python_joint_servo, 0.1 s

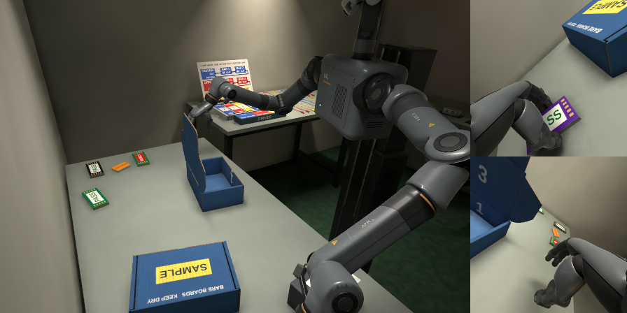R joints 12 42 -8 113 38 -76 14, 579 -307 139, -1 -1 -100, 98 20 -1, 61, tips 17 8 123, 27 85 124, 6 85 124, -16 85 121. L joints 19 86 -55 78 74 -18 28, 521 635 17, 0 1 -100, -96 -27 0, 50, tips 16 -10 124, 26 -76 124, 6 -76 124, -15 -77 121. Torso joints 660. Base. Camera 664 915 644, -18 -87 -46, -98 19 3
right.servo_j([0.207, 0.740, -0.148, 1.966, 0.666, -1.329, 0.246])
right.gripper.move(0.061)
right.move_thumb(0.017, 0.008, 0.123)
right.move_index(0.027, 0.085, 0.124)
right.move_middle(0.006, 0.085, 0.124)
right.move_ring(-0.016, 0.085, 0.121)
left.servo_j([0.340, 1.498, -0.957, 1.362, 1.286, -0.321, 0.487])
left.gripper.move(0.050)
left.move_thumb(0.016, -0.010, 0.124)
left.move_index(0.026, -0.076, 0.124)
left.move_middle(0.006, -0.076, 0.124)
left.move_ring(-0.015, -0.077, 0.121)
torso.move(0.660)
base.move(0.000, 0.000, 0.000)

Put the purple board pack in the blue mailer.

right.servo_j([0.206, 0.740, -0.147, 1.967, 0.666, -1.329, 0.246])
right.move_index(0.027, 0.086, 0.124)
right.move_ring(-0.016, 0.084, 0.121)
left.servo_j([0.339, 1.509, -0.954, 1.373, 1.290, -0.325, 0.488])
left.gripper.move(0.035)
left.move_thumb(0.017, -0.027, 0.122)
left.move_index(0.025, -0.067, 0.123)
left.move_middle(0.006, -0.070, 0.124)
left.move_ring(-0.015, -0.074, 0.120)
